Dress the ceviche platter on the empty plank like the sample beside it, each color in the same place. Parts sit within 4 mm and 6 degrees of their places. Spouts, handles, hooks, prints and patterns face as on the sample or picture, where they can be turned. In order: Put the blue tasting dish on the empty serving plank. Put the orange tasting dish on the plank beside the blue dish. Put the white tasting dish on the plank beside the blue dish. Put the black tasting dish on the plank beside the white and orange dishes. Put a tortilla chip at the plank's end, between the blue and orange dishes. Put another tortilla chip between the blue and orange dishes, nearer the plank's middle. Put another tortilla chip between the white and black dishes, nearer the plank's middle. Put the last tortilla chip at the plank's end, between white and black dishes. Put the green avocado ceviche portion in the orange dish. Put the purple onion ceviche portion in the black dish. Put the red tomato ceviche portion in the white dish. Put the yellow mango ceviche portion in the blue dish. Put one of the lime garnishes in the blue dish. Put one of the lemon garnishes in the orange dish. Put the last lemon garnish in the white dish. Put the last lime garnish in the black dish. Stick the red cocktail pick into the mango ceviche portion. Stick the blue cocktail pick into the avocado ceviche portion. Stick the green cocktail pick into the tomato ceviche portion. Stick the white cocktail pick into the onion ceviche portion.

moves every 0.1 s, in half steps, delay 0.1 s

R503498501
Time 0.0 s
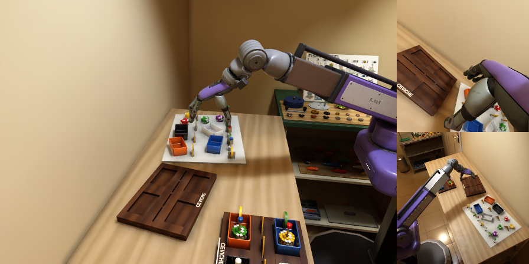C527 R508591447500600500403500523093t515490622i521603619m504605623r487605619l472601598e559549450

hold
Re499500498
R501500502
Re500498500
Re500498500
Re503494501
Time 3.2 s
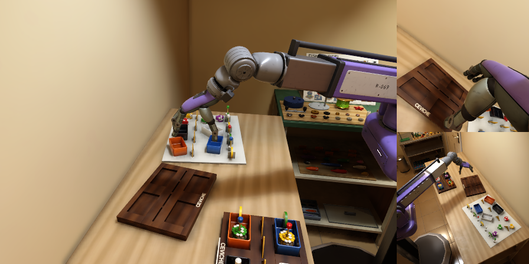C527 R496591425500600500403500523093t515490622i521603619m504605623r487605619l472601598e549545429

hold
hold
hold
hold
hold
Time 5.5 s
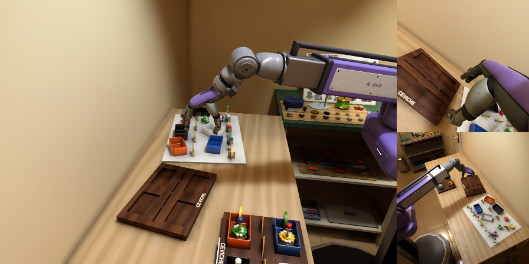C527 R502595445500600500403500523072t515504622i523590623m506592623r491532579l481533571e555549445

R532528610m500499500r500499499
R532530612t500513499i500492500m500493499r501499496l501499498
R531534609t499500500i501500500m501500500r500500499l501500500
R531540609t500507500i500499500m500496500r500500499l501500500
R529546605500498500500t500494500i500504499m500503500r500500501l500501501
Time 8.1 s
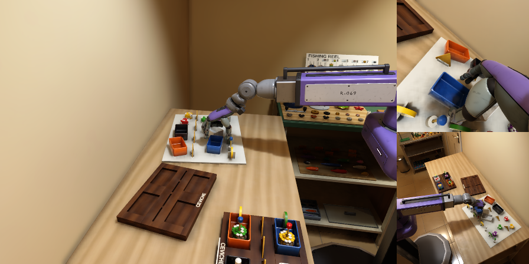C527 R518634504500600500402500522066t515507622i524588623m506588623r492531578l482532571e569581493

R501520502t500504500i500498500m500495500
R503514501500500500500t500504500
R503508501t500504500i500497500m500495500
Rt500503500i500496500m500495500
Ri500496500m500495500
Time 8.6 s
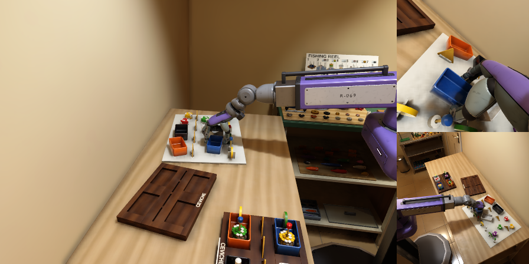C527 R518639504500600500402500522059t515511622i524586623m506583623r492531578l482532571e569585493

Rt500502500i500496500m500495500
Rt500498500i500496500m500501500
Rm500501500
Ri500496500
R500492500t500505500i500499500m500497500
R500482500t500515499i499496500m500492499r500499496l501499497
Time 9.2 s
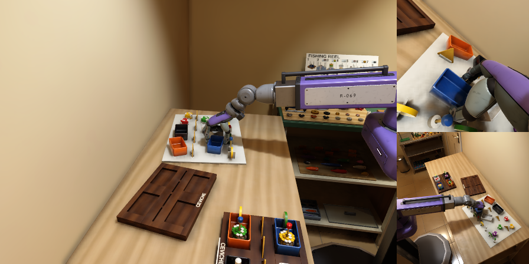C527 R518639504500600500402500522056t515510622i524580623m506581623r492531578l482532571e569585493

R497466493t501523496i499491499m500488497
R490448481t501523495i499489499m500488497r500499496l502499496
R475438461t501523495i499487499m500486497r500499496l502500496
R458442437497502499500r500499496l502500496
R447456421497504499500r500499496l501499496
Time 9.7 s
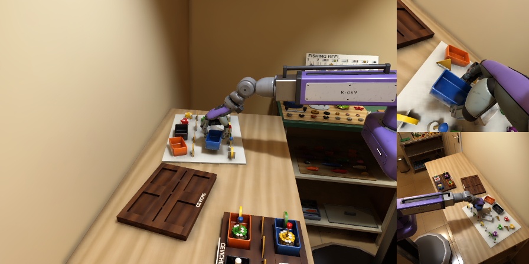C527 R515630500500600500402500522051t515513622i523579623m506579623r492530574l483531566e567577490

R441470412497504499500r500499496l501499496
R439482408497502499500
R439488407497502499500r500499496l501500497
R439494407497504497500
R439498408t502524495r500499496l500500498
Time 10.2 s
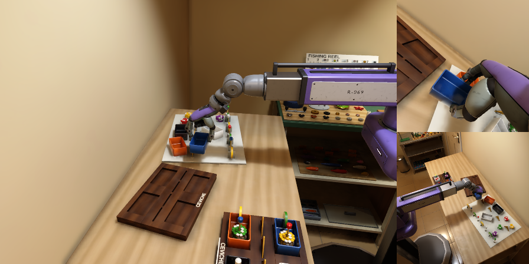C527 R499623477502600499403502525051t515513622i523579623m506579623r492529569l484530560e551571472

R437498409497502499500
R439498408497502499500
R439496407497504499500r500500497l500501499
R439496408497504499500
R437498409496504500500
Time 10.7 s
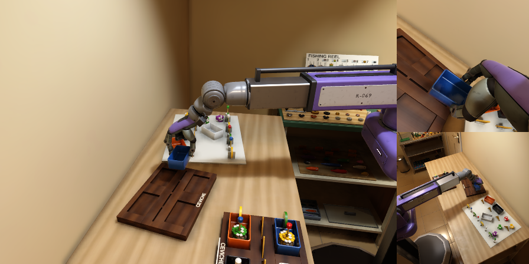C527 R483623453504600497404505528051t516513622i523579623m506579623r492528566l483530558e534570451

R439500408
R439504408497502499500
R439508408497502499500m499487497r500501498
R446516419497502499500
R456526432497502499500
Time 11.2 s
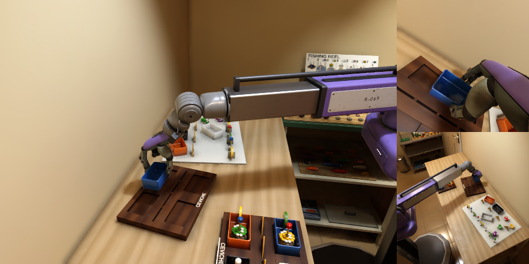C527 R466624428506600495405507530051t516513622i523579623m506579623r492528564l483531557e516571431

R472530453
R486526478
R498516494
hold
hold
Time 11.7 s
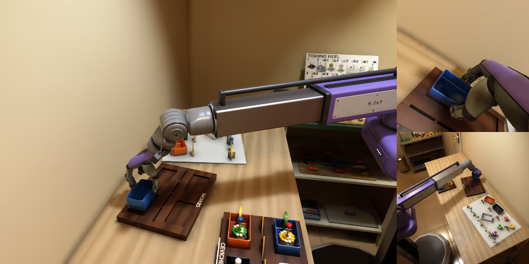C527 R459631418507600494405508531051t516513622i523579623m506579623r493529564l483531556e508577421

hold
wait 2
R502496504
Rt500524495i500488499
hold
hold
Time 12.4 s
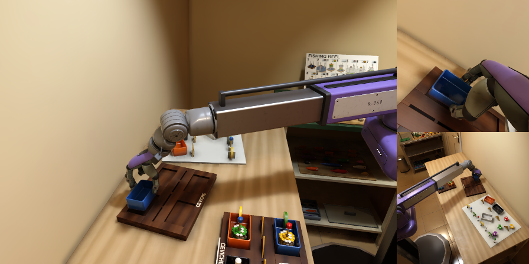C527 R459631418506600494405508531051t515513622i524579623m506579623r493529564l483531556e508577422

R504506505494504501500
R505516507488506503500
R504516509
R501508508
R504506500507500506500
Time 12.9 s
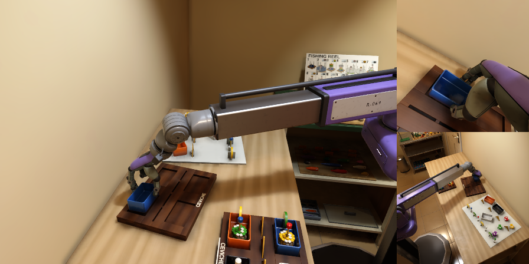C527 R459635419505599488406509533051t514513622i524579623m506579623r493529564l483531556e509581424

R508510494514500512500t502518496i499491499m500490498
R508508494513500510500t500506499i500497500m500497499r500500499
Rt500499500i500501500m500501500r500499500
R503498501r499500500
Rt499499500r500501500
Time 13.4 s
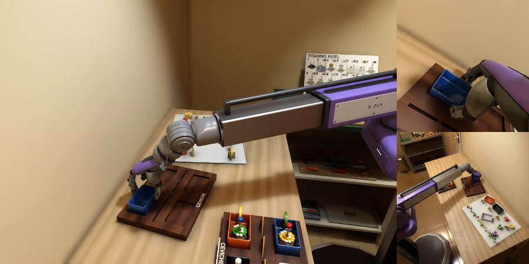C527 R460637418499600496406501534054t515512622i524580623m506581623r493528564l483531556e512584421

Rt499499500i500501500m500501500r500501500
Rt500497500i500503500m500503500
Rt500495499i500507500m500507500r500500503l500500504
Rt500496500i500505500m500505500r499500503
Rt500499500r499501509l500500509
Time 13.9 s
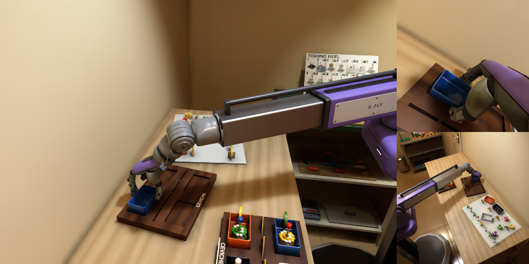C527 R460637418500600496406501534063t515507622i524585623m506585623r493529566l483531558e512584420

Rt500502500l500500505
Rr500501504l500501508
Rr500501503l500501506
Rr500501503l500501505
Rr499501503
